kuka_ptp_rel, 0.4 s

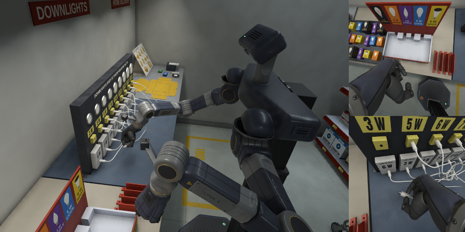R joints 23 54 -66 81 32 -85 92, 578 -63 120, -2 46 -89, 75 -58 -32, 1, tips 17 35 106, 19 56 108, 6 45 62, -10 43 55, -22 42 50. L joints 91 86 -66 102 95 -102 54, 355 384 301, -27 -51 -82, -69 -49 53, 11, tips 18 -29 106, 18 -66 107, 6 -44 74, -10 -40 66, -21 -39 60. Torso joints 644. Base. Camera 312 802 850, 4 -86 -50, -99 -9 8

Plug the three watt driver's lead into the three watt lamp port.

R: PTP_REL {A1 -6.42, A2 2.53, A3 4.42, A4 -4.61, A5 -1.33, A6 -4.76, A7 16.17}
R: GRIP(0.5)
L: GRIP(11.1)
